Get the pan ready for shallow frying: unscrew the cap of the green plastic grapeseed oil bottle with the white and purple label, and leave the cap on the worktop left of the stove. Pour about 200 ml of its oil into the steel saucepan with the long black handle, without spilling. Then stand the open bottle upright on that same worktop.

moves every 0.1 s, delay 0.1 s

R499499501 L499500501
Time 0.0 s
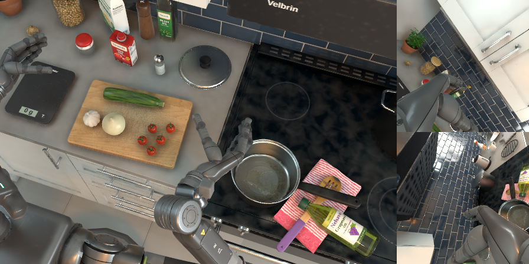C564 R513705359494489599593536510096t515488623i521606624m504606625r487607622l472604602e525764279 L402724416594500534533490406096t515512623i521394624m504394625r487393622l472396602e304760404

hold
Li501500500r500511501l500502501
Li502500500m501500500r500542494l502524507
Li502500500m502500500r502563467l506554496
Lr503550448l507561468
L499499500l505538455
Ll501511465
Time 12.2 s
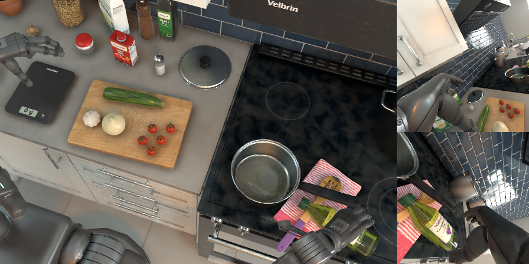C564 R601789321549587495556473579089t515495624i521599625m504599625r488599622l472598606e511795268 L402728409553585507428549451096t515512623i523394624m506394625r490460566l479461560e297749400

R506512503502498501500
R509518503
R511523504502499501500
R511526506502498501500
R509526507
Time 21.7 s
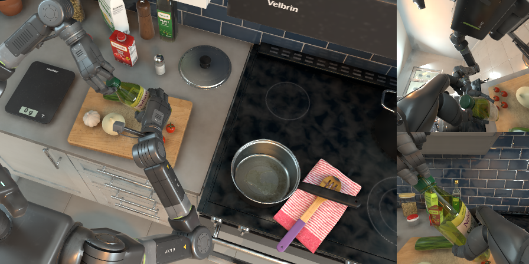C564 R459784415461570560551462577058t515510624i520583625m504585625r487586622l472586609e495815318 L439750413556583501481512597044t515481624i523423625m506423625r490460565l479461559e353752410

Lt500501500
hold
Lt500494500i500506500m500506500
Lt500489500i500511500m500512500
Lt500488500i500512500m500513500
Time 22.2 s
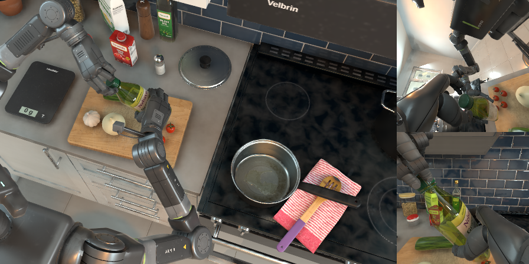C564 R459784415461570560551462577058t515510624i520583625m504585625r487586622l472586609e495815318 L440751413556583501481512597045t515483624i523423626m506423626r490460566l479461560e353752410

Lt500490500i500506500m500506500
Lt500501500i500503500
Lt501488497i499506498m500507497r500500498l500500499
Lt503475492i499512496m500513494r500500497l500500497
Lt503469489i498514496m500515494r500500497l501500497
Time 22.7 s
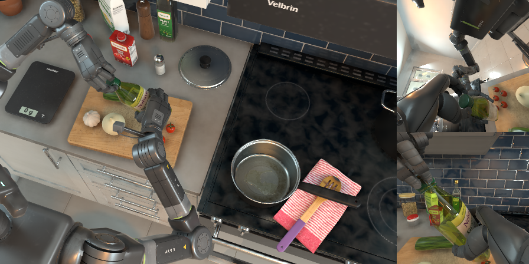C564 R459784415461570560551462577058t515510624i520583625m504585625r487586622l472586609e495815318 L440751413556583501481512597029t515477625i524433626m506433626r490460566l479461559e353752410

Li498513496r500500497
Lt503470489i498515496m499516494r500500497l501499497
Lt503471490r500500497
Lt503472491i498514496m499516494r500500497l500500498
Lt502474491i498513496m500514494r500500497l500500498
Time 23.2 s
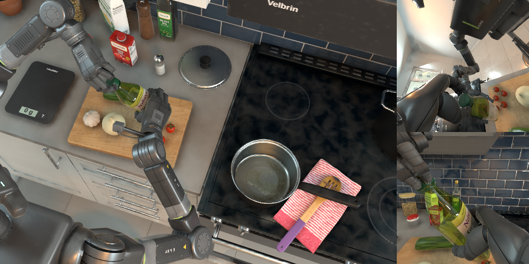C564 R459784415461570560551462577058t515510624i520583625m504585625r487587622l472586609e496815318 L440751413556583501481512597026t515474624i524434626m506433626r490460561l479460555e353752410

L499499499499499499500t502478493i498511496m500512495l500500498
L499498499496495499500t502480494i498510497m500511496r500499498l500499498
L498498499493489500500t502481494
L498498499488482500500t502480494r499499499l500499499
L498499500483474499500t504478494r499499499l500499499
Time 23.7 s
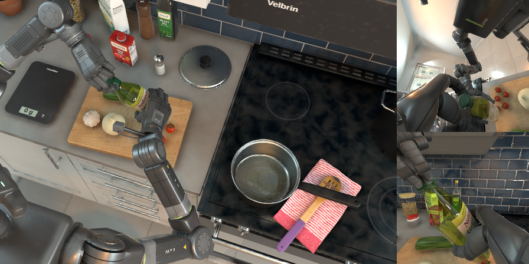C564 R459784415461570560551462577058t515510624i520583625m504585625r487587622l472586609e496815318 L440751413556583501474517595027t513475624i524434625m506433626r491459558l479459552e351754410

L498499500476464499500t507475493i498510497m499513495e462520502
L498498500471457499500t511475492m499515494r500499499
L498498499471457499500t514475493r500498499
L498498499473459499500t514475493e456493497
L498499498476463499500
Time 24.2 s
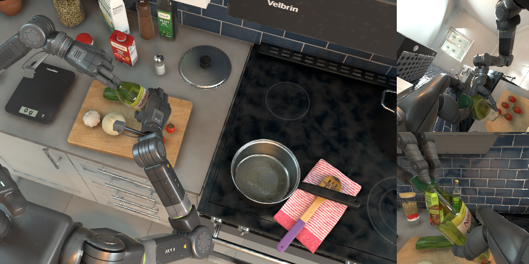C564 R459784415460570559551463578058t515511624i520583625m504585625r487587621l472586609e496815319 L440751414556583501428548550026t513475624i524435625m507433625r490458556l478458551e333762411

L498499499478467499500t503473491i498512496m499512495
L499498498480470499500
L500499498480471500500i498513496e491487498
Rt503537491l500497501 L499499499480469500500t501473491m500512495e501495500
L499499499479467500500
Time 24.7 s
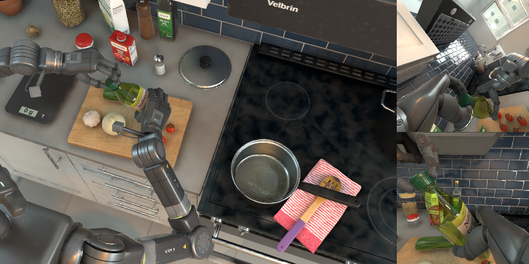C564 R459784415461570560551462577058t514511624i520583625m504585625r487587621l472587609e496815319 L439751413556583501418555483026t518475624i523433625m506434625r490457556l478458551e320753409

L499498499477465500500
L500498499473459500500
L500498499470454500500
Rr500494500l500499500 L500498499469452500500t501474491e542475502
L499499499468451500500
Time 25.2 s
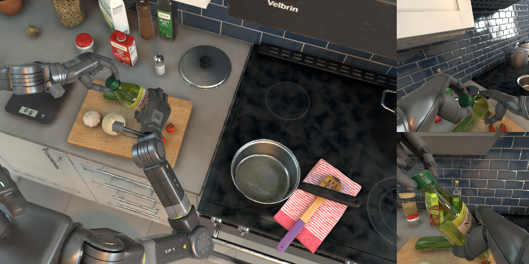C564 R459784415461570560551462577058t515510624i520583625m504585625r487587621l472586610e496816319 L440751413556583500453532418026t517475624i523434625m506434625r490457556l478458551e329749411

L499499499467452501500
L498499499467452501500e542466491
L498499498467452502500e532449484
L498498498470455502500e522445480
L498498498476464501500e516459482
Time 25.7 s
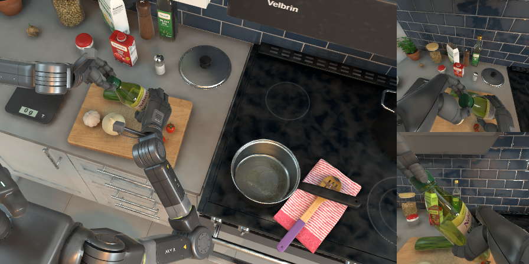C564 R459784415461570560551462577058t515510624i520583625m504585625r487586622l472586610e496815318 L440751414556583500533478408026t516475624i523434625m506434625r490457556l478458551e349732407

L498498499484476500500t500484496i499508498m500508497e511474487
L497499499492488500500t500497500i500501500m500501500
Lt500501500i500499500m500499500
L498499499t501501500i500498500m500499500
Lt501501500i500498500m500498500
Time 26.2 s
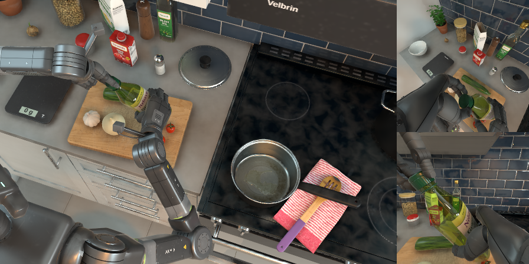C564 R459784415461570560551462577058t515510624i520583625m504585625r487586622l472586610e495815318 L439751413555583501564458435029t515477625i524433625m506433626r490457556l478458551e354720402

Lt500502500i500497500m500498500
Lt500506500i500492500m500492500r500501502l500501501
Lt499506500r500501504l500501503
Lt499503500r500503505l500501503
Rl501498500 Li500499500r500501506l501501505
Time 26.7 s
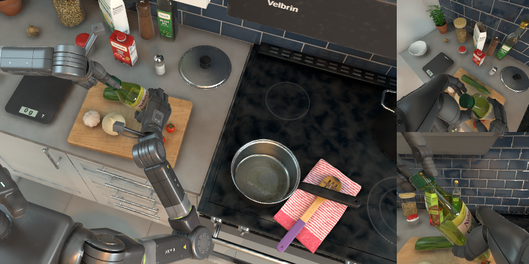C564 R459784415461570560551462577058t515510624i520583625m504585625r487586622l472586610e495815318 L440751413555583500563458435039t516481625i524426625m506427626r490458557l478459552e354720402

Lr500500504l500500503
Lr500499503l500500503
L499498499502503500500r500500502
L499498499507510500500l500500502e490490497
L498499499513520500500r500501501
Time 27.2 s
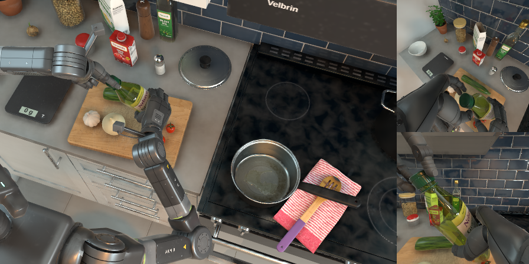C564 R459784415461570560551462577058t516510624i520583625m504585625r487586622l472586609e495815318 L440751413555583500563459434044t515483625i524424625m506424626r490459564l478460557e354720402

L497499500521532500500r500501501
L497499499527540500500l501501501
L498498499530544500500
L498499499530545500500
Rl500497501 L499499499530545500500
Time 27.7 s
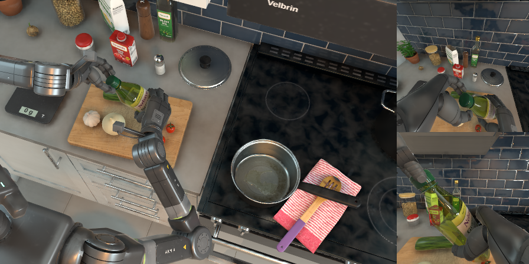C564 R459784415461570560551462577058t516510624i520583625m504585625r487586622l472586609e495815318 L440751413555584501514491401044t515483625i524424625m506424626r490460566l479461559e340721404

L499499499530544499500e458525505
L498499499529544499500
Rt501537491l501499500 L498499499528542500500
L498499499525537500500e474514498
L499499500522534500500
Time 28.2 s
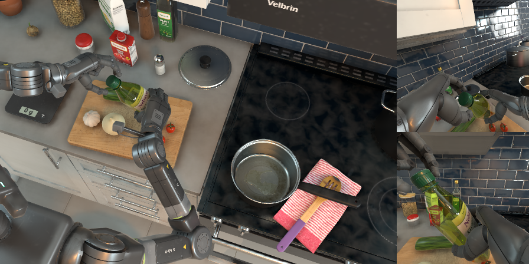C564 R459784415461570560551462577058t516510624i520583625m504585625r487586622l472585610e496815319 L439751413555584501443539428044t515483625i524424625m506424626r490460566l479461559e321733406

L500498500519530499500
L500498500517527499500
L499498500516525499500e502520505
L499498500516524500500e507536509
L500499500518527500500e517550512
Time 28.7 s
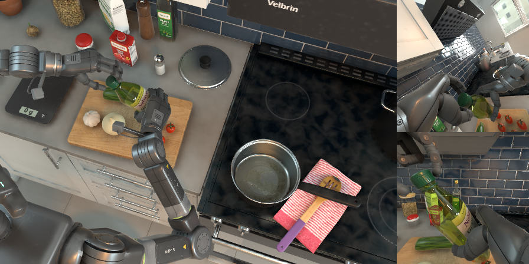C564 R459784415461570560551462577058t516510624i520583625m504585625r487586622l472586609e496815319 L439751413555583501419554477044t515483625i524424625m506424626r490460566l479461559e316738406

L499499500521530500500e527550511
L499500499523534500500
L499500499526538500500
L500498498528542500500
L500499498530545500500
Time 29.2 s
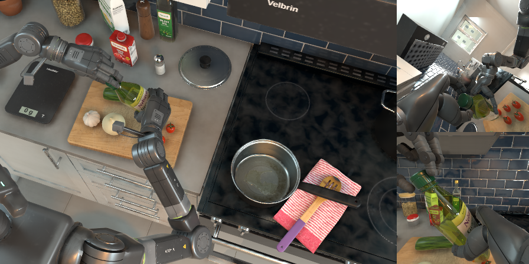C564 R459784415461570560551462577058t516510624i520583625m504585625r487586622l472586609e496815319 L439751414556583501423551538044t515483625i524424625m506424626r490460566l479461559e329757411

Rt500537491r501495500l501498500 L500499498530544500500e548480500
L500498499525536500500
L499498499519526501500
L498499499510514501500
Rl500497501 L498499499504505501500
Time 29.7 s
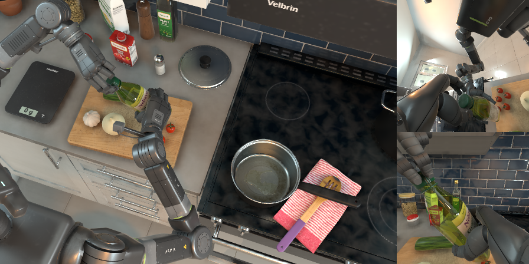C564 R459784415461570560551462577058t515510624i520583625m504585625r488586622l472586609e495815318 L440751413557582500476516596044t515483625i524424625m506424626r490460566l479461559e349751411

hold
Lt500496500i500503500m500503500
Lt500491500i500508500m500509500
Lt500488500i500512500m500512500
Lt500495499i500502500m500503499
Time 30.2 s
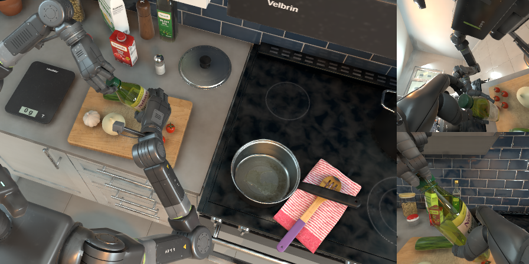C564 R459784415461570560551462577058t515510624i520583625m504585625r488586622l472586610e495815318 L439751413556583500481513597037t515479625i524427625m506427626r490460566l479461559e351750410

Lt501484496i499506498m500507497r500499498l500500498
Lt502472490i498511496m500512494r500500497
L498499499499499500500t503467487i498515495m499517493r500500497l501500497
L498499499495492500500r500500497
L498498499489483500500t502475492i498513497m499515495r500500497l501499498
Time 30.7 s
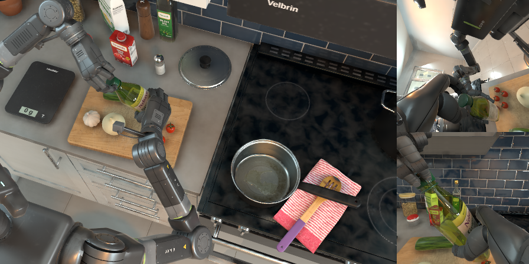C564 R459784415461570560551462577058t515510624i520583625m504585625r488586622l472586610e496815318 L440751413556583500480513597026t515473624i524432625m506431625r490460563l479461557e351750410

L498498500481471499500t502478493i498511497m500514495r500500497l500500498
L498498500474461499500t502476492m500515495r500500497l500500498e457518502
L497498499471456499500t503474490i499513496m500515494l500500498
Rt500537491i501481498l501498500 L497498499471456499500t503472490m500516494r500499497l500499498
L498498498473460499500t503471489i498514496l500499498e458492495
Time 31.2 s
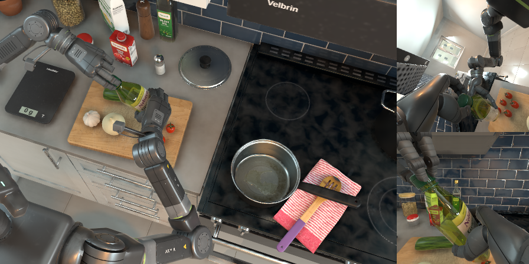C564 R459784415461570560551463577058t516510624i520583625m504585625r488586622l472585610e496815319 L439751414555583501436542564026t515473624i524433625m505431625r490460559l479460554e335757411

L499498498476465499500t502472490l500499498e459468492
Re500501500 L500498498479468499500t502475492i498511497m500515495r499499499e465448488
L499499499482473499500t502473490i498513496m500516494l500499499e473442485
L498498499484477499500t502474491i498512497m500515495r500499499e485443483
L498498500486479500500t501482494i498508498m500511496r500499499
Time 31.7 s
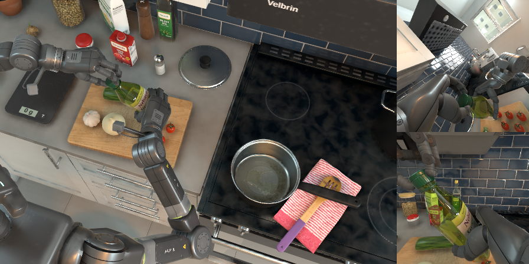C564 R459784415461570560551463577058t515510624i521583625m504585625r488586622l472586609e495815319 L439750413556583501417556497026t515473624i524433625m506431625r490459557l478459551e317740407

L498499499486479500500t501482495r500498499e498467488
L499499499484477500500i499508498
L499498499483475500500
L499497499483474500500
L499498499480470500500t502480494
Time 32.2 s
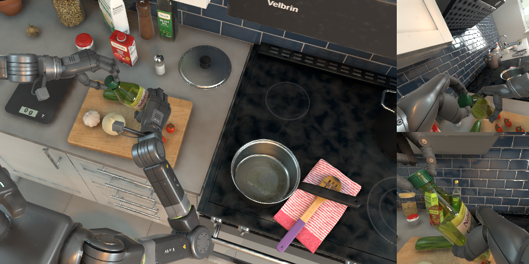C564 R459784415461570560551462577058t515510624i521582625m504585625r488586622l472586609e495815319 L439750413555583501427549452027t515474624i524433625m506431625r490457556l478458551e316725402

L499498499475463500500
L499497498472458500500t502478493i498509498m499511496e532478497
L500497498471456500500t503474491i498510497m499513495
L499498499471455500500t503471489i498512496m499515494
L498498499470455500500t503470489i498513496m500516494e541479491
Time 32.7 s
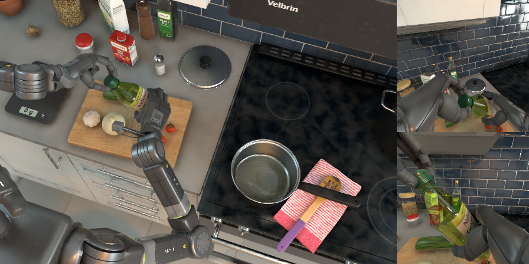C564 R459784415461570560551462577058t515510624i522582625m504585625r488586622l473586609e495815319 L439750413556583500477516404026t515474624i524433625m506431625r490457556l478458551e328718401

L498499499470455500500i498514496
L498499499470455500500t502470489
L499499499473461500500e534493493
L499498499479469500500t502471489i498513496
L498498499486480500500t502472490i498512496m500515494
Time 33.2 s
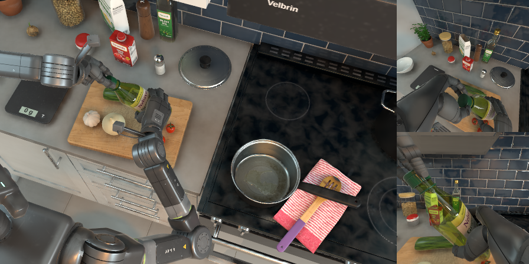C564 R459784415461570560551462577058t514510624i522582625m504585625r488586622l473586609e495816319 L439750413556583500550467420026t516473624i524434625m506432625r490457556l478458551e347711398

Rt502538491i499482498l500496501 L497499499494491500500t502473490
L498499499t501476492i498510497m500513495
Lt500482495i499507498m500510497
hold
L498498499500500500500
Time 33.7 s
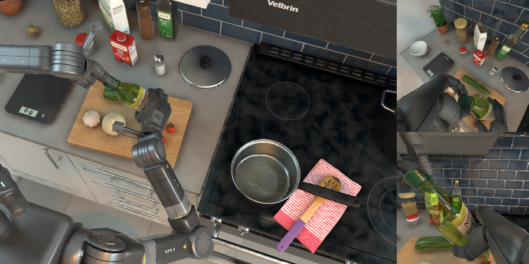C564 R459784415461570560551462577058t514510624i521582625m504585625r488586622l472586609e495816319 L439750413556583500563458435026t516473624i524433625m506431625r490457556l478458551e351710397

L497496499
L494493499t501480494m500511496
Rt503538491r500495499l501497501 L491489499
L488485499t501479494i498509498m500512496
R500497498 L488481499501502500500
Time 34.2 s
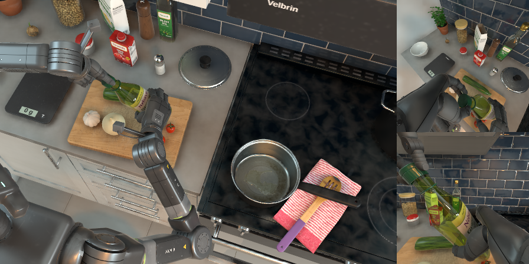C564 R459784415461570560551462577058t515510624i521582625m504585625r488586622l472586610e495816319 L437747413555583500564458435027t515474624i524433625m506431625r490457556l478458551e350710396

R502496497l501498500 L489481498501504501500t501478493
R510493492499501500500 L494486496502507501500
R518489487498503500500 L499491495503511501500
R529483480496504499500 L505497493505515502500
R537479476495505499500e528479483 L510501492505517502500
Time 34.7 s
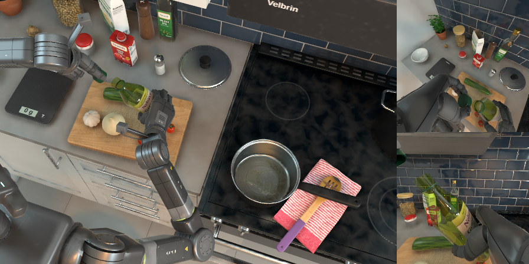C564 R462783413461570560552463577058t516510624i521582625m504585625r488586621l472586610e498814317 L434740412555584498559460430027t515474624i523433625m506431625r490457556l478458551e346708395

R543477472495505499500 L512503492506518502500
R544478471495506499500 L512502492506519502500
R545481471495506498500 L511502491506519503500t501479494
R546485470495506498500 L511503492506519502500e504501500
R547491470496505499500 L511503492506519502500
